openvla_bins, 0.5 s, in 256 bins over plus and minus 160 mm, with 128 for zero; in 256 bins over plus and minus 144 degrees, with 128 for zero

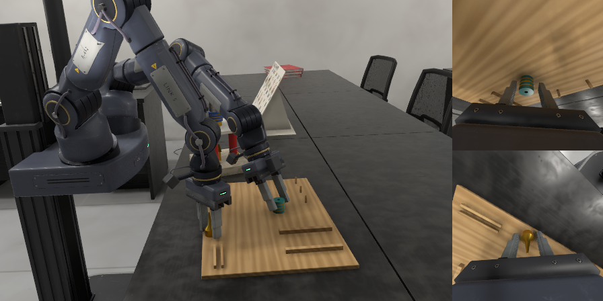R -36 180 937, 6 95 31, -63 -21 75, 37. L 132 130 1029, 38 92 -1, 66 -27 70, 46. Base. Camera 483, -6 -95 -31

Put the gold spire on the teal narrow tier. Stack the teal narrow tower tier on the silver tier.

128 128 128 128 128 128 53 128 128 128 128 128 128 57 128 128 128
